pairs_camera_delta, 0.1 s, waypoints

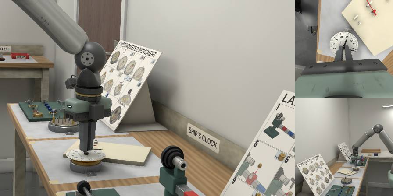R -153 119 1237, -7 98 20, 72 -9 69, 8. Camera 431, 6 -98 -20

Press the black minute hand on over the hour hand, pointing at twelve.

position x=-1 y=+10 z=+2 rotation rx=+0.0 ry=+0.1 rz=+0.0 grip=-8
